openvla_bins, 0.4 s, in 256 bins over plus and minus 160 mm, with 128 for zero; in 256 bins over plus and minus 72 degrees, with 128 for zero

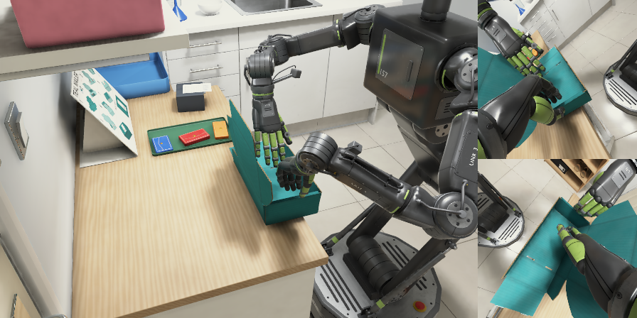R 86 -63 1195, -8 54 84, 26 82 -51, 29, tips 55 104 74, 27 143 97, 4 153 103, -18 145 98, -39 119 90. L 160 81 1045, 3 81 58, 28 55 -79, 16, tips 15 -34 123, 20 -67 125, 4 -65 125, -13 -66 121, -27 -69 109. Base. Camera 1589, -3 -81 -59

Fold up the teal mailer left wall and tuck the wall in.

127 126 127 129 128 128 78 128 128 128 128 128 128 128 128 128 128 128 128 128 128 128 128 128 128 128 128 128 62 128 130 129 128 128 128 128 127 129 128 128 128 128 128 128 128 128 128
